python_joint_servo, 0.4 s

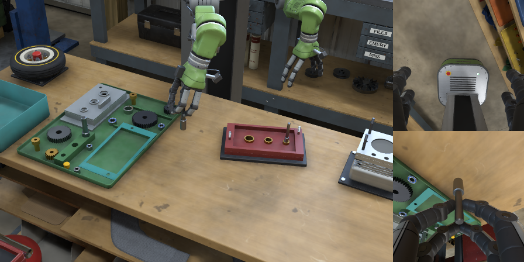R joints 31 25 33 70 88 158 78, 493 -547 150, -6 -37 -93, 98 -17 0, 5, tips 18 -9 145, 18 11 146, -18 6 145, -18 -4 146. L joints -26 -38 82 65 125 141 -118, 386 46 31, 0 0 -100, 0 -100 0, 126, tips 18 74 147, 18 -74 147, -18 -74 147, -18 74 147. Torso joints 678. Base. Camera 1546 -1172 984, -67 44 -60, 54 84 2
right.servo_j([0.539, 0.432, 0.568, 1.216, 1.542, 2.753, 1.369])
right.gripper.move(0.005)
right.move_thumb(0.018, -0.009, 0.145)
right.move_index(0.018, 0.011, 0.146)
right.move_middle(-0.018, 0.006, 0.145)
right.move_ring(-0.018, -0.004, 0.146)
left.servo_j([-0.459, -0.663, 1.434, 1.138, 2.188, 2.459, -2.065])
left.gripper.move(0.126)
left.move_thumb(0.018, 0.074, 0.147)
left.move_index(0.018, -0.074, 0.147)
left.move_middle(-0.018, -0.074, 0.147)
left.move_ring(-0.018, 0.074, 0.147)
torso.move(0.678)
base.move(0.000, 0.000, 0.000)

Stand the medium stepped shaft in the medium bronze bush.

right.servo_j([0.338, 0.423, 0.661, 1.083, 1.388, 2.889, 1.454])
right.gripper.move(0.000)
right.move_thumb(0.018, 0.011, 0.134)
right.move_index(0.018, -0.018, 0.128)
right.move_middle(-0.018, -0.023, 0.128)
right.move_ring(-0.018, 0.026, 0.127)
left.servo_j([-0.459, -0.664, 1.434, 1.139, 2.189, 2.459, -2.064])
